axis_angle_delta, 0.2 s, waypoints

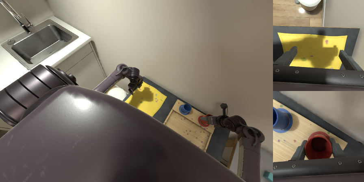R 535 -253 86, 27 20 -94, 59 -81 0, 57. L 444 279 92, 14 -1 -99, 99 -6 14, 110. Base. Camera 107 37 841, 37 27 -89, 58 -81 0

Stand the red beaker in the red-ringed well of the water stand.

right position: -0.2 -0.1 -0.8; rotation: 0.33 -0.44 -0.84 0.1; gripper: 4.7
left position: 0.0 -0.1 0.0; rotation: -0.98 -0.20 -0.01 0.1
base: 0.0 0.0 0.0
